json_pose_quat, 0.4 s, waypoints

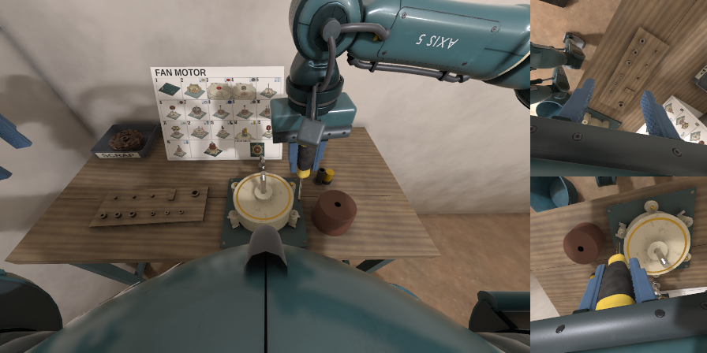R 347 -70 243, 1 -7 -100, -5 100 -7, 29. L 311 390 298, 1 0 -100, 94 34 1, 62. Base. Head 0 50. Camera 106 0 493, 64 0 -77, 0 -100 0
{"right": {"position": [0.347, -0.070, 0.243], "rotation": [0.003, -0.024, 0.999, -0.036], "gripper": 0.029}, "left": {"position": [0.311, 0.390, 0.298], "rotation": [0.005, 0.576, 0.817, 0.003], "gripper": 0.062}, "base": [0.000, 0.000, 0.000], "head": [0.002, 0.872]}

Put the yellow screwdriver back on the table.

{"right": {"position": [0.343, -0.060, 0.257], "rotation": [0.041, -0.311, 0.945, -0.092], "gripper": 0.000}, "left": {"position": [0.311, 0.390, 0.299]}}
